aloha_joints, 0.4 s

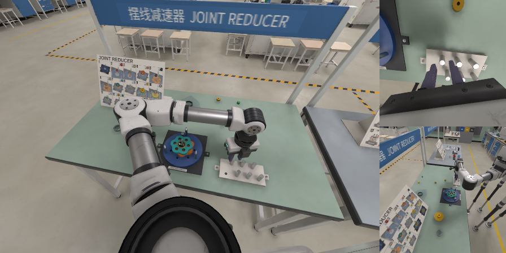R joints -23 90 92 129 91 88 74, 520 -245 877, 1 0 -100, 0 -100 0, 31. Torso joints 632. Base. Head -9 49. Camera 247 -12 1421, 65 -10 -75, -15 -99 0
[-0.408, 1.579, 1.611, 2.258, 1.596, 1.536, 1.292, 0.28, 0.632, 0.000, 0.000, 0.000, -0.149, 0.849]

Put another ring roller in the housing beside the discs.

[-0.409, 1.562, 1.648, 2.252, 1.632, 1.518, 1.297, 0.28, 0.632, 0.000, 0.000, 0.000, -0.149, 0.849]
